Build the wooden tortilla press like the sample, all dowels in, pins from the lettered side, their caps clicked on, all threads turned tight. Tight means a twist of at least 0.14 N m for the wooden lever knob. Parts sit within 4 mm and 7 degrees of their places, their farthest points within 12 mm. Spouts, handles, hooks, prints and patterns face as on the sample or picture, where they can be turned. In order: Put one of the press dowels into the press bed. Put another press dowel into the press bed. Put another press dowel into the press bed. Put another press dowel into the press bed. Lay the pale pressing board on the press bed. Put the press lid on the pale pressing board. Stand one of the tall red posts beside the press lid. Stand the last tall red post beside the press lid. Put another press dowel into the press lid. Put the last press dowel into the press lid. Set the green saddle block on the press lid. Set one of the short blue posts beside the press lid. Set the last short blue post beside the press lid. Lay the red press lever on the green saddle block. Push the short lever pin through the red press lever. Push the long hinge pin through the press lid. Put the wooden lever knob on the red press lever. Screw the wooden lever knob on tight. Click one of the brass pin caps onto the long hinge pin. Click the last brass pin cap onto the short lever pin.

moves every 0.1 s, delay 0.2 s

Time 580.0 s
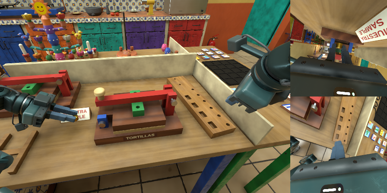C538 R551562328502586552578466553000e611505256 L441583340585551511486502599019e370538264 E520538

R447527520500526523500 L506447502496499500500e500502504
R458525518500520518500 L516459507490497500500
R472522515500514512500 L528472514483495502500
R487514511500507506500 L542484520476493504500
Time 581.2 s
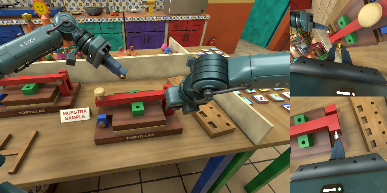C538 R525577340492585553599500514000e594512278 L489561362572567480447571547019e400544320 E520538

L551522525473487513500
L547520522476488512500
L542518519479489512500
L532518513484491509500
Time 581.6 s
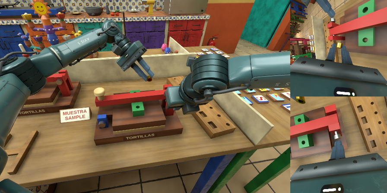C538 R525577340492585553599500514000e594512277 L512571372564569465428570507019e429544334 E520538

L521518504490494506500
L510515498495497503500
L504509495
L501504495
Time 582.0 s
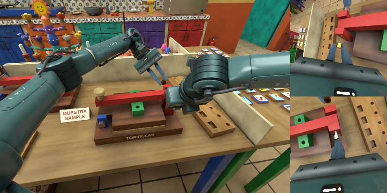C538 R525577340492585553599500514000e594512278 L522578375560569459422561488019e446545336 E520538

hold
hold
hold
hold
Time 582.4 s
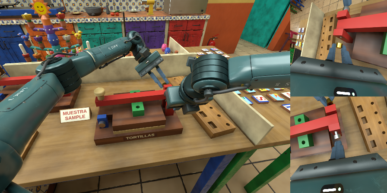C538 R525577340492585553599500514000e594512278 L522579373560569459422561488019e444546336 E520538

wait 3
R499500504 L501500498
R499500508 L501500496
R498500508 L501501497
R499500506 L501500498
R499500504 L501500495501501500500
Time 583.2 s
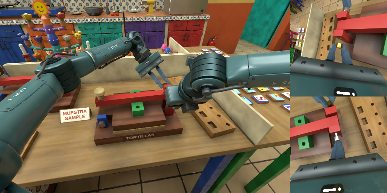C538 R525577342492585553599500514000e593513279 L522579372560569459422561488019e443546336 E520538

R499500503 L501500492
L501500492500500500500
L501500494
hold
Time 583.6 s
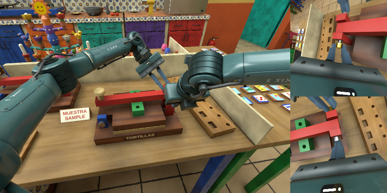C538 R525577344492585552599500514000e593513279 L523579370559569459422561489019e441546336 E520538

hold
hold
L500500499500500500513
hold
hold
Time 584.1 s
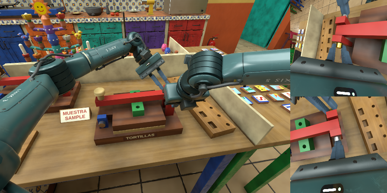C538 R525577344492585552599500514000e593513279 L523579369560569459422561489019e440546336 E520538

hold
L500500504
L499500510
L499500511
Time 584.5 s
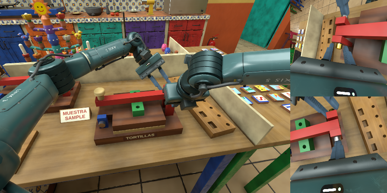C538 R525577344492585553599500514000e593513279 L523579369560569459422561489032e440546336 E520538

L499500508
L499500504
hold
L500500500
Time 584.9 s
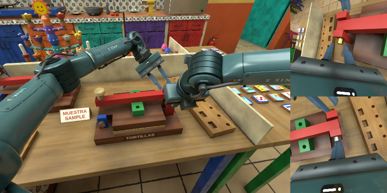C538 R525577344492585553599500514000e593513279 L523579373560569459422561489032e444546336 E520538

L500500500500500500468
hold
hold
hold
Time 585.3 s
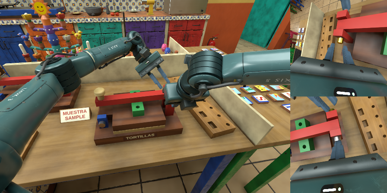C538 R525577344492585553599500514000e593513279 L523579373560569459422561489018e444546336 E520538

hold
hold
R500500502 L501500498
R500500505 L501500494
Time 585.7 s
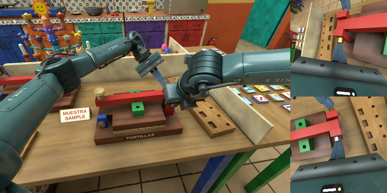C538 R525577344492585553599500514000e593513279 L523579373560569459422561489000e444546336 E520538

R499500506 L501500492
R499499508 L502500490
R500498509 L503500490
L504501490
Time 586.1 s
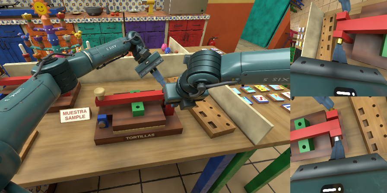C538 R524578344492586551599500514000e592514280 L522579372560570461422561488000e441546336 E520538

hold
hold
R499497513 L505501487
R499498516 L506501484
R499496518
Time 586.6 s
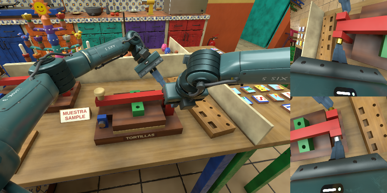C538 R524578344493586550599500514000e592514280 L522579372561570462422561488000e439546336 E520538

R499495519
R499495519
L508503482
hold
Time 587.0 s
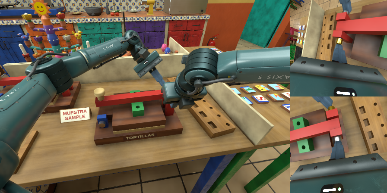C538 R524579345493587548599500514000e591514281 L521578373561571464422561487000e438545336 E520538

hold
R501495509 L507503489
R503495501 L506503495
R503498497 L505502499
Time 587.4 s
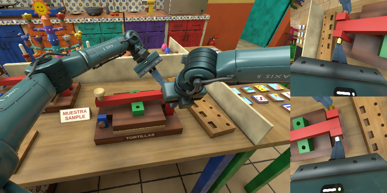C538 R524578344493587549599500514000e591514280 L522578373561570463422561488000e439545336 E520538

R501500495 L501501502
R500500496 L499500503
hold
hold
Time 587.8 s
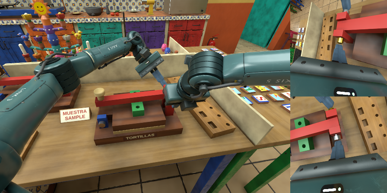C538 R525577343492585552599500514000e593513279 L523579373560569459422561489000e444546336 E520538

hold
R505490498500498498500e503491494 L499491501501498502500
R514479496500494495500 L497483502502495505500
R531475496501486488500 L494480498505489510500
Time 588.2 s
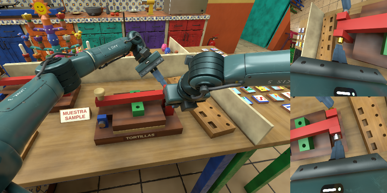C538 R526576342493585552599499515000e594512278 L523578373559570460421560488000e443545336 E520538

R548476497501479482500 L492482493508483513500
R558475497501475478500 L490481491511478514500
R560474497500473477500 L489480490512475514500
R561474497499472476500e525495467 L489479490513473513500
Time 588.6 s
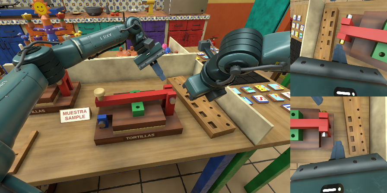C538 R545565341499585553588475542000e604508267 L519569371553583483416548475000e432535334 E520538

R558475497498473476540e521496469 L489479490514473510540
R550478498498477480540e516499475 L488478490515473507540e486469488
R539483499498482484540e511500482 L488478490514474505540
R524490499499488490540 L491481492512479503540
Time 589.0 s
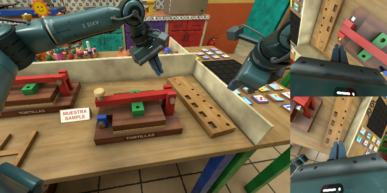C538 R570554339507585552553453571013e614506253 L514560367539590522424544452012e422522329 E520538

R512495500499494495540 L493486494510484501540
R504498500500498497539 L496492496506490500540
L498496498503495500500
R500501500500500500500
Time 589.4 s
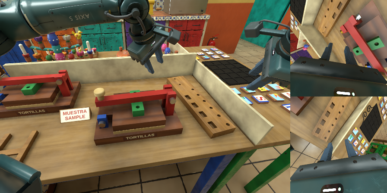C538 R577551339510585552539449577049e616507250 L511553364529585544437551442048e421515326 E520538

hold
hold
L500500500
L499500500500501501476
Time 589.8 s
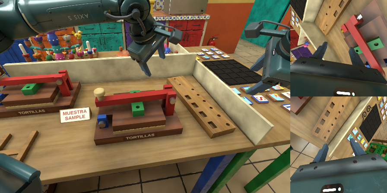C538 R577551339510585552539449577070e616507250 L510553364528585545437552442070e421515326 E520538

L496502498500506504500
L492504496501512508500
L487506494501521513500
L483508493501528517500
L481508492501531518500
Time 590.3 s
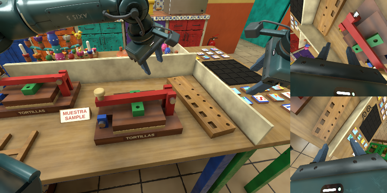C538 R577551339510585552539449577070e616507250 L508554363526587542426546451046e419515326 E520538

L480508491500532518500
L481508491499533517500e492502497
L481508492499534516500e491501496
L481508492498535514500
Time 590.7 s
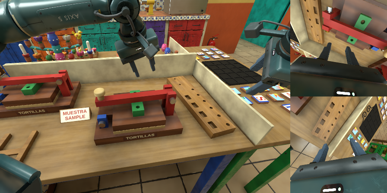C538 R577551339510585552539449577070e616507250 L499558359520593532403523494046e415517325 E520538

L481509491497535514500
L480508491497535513500
L480508491497535512500
L480508491496536510500
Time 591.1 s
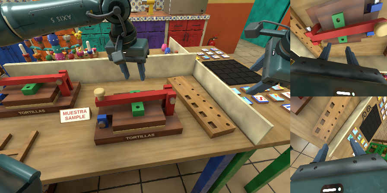C538 R577551339510585552539449577070e616507250 L491561355513597521410502544046e411519323 E520538

L481508491495536509500
L481508491495535508500e492503496
L482509491494534507500
L485512494495528506500
